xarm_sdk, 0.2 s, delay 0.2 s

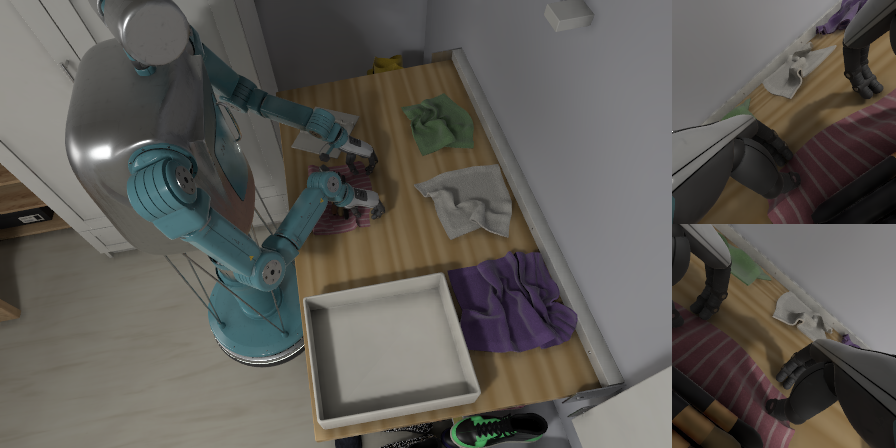R 438 -55 797, -1 6 -100, 99 -12 -2, 27, tips 15 26 124, 21 68 125, 4 68 126. L 460 105 798, -2 -8 -100, -100 9 1, 20, tips 15 -30 124, 21 -65 125, 4 -65 125. Base. Camera 328 -798 1915, 1 55 -84, 98 -18 -11
right.set_servo_cartesian([437.8, -54.7, 797.3, -179.1, -3.6, 83.1])
right.set_gripper_position(243)
right.move_thumb(15.2, 25.6, 124.5)
right.move_index(20.9, 68.3, 125.0)
right.move_middle(4.0, 67.7, 126.2)
left.set_servo_cartesian([459.7, 104.7, 797.6, 179.3, -4.8, -95.3])
left.set_gripper_position(180)
left.move_thumb(15.0, -29.7, 123.9)
left.move_index(21.1, -64.7, 125.3)
left.move_middle(4.1, -65.3, 125.1)
base.move(0.0, 0.0, 0.0)

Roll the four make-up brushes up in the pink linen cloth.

right.set_servo_cartesian([437.4, -57.9, 809.5, -179.0, -3.6, 83.0])
right.set_gripper_position(281)
right.move_thumb(15.1, 23.5, 124.4)
right.move_index(21.4, 70.1, 125.4)
right.move_middle(3.9, 70.1, 125.1)
left.set_servo_cartesian([460.2, 108.5, 809.8, 179.4, -4.8, -95.4])
left.set_gripper_position(239)
left.move_thumb(15.0, -24.6, 124.1)
left.move_index(21.1, -68.2, 125.2)
left.move_middle(4.1, -68.1, 124.9)
base.move(0.1, -0.2, 0.0)
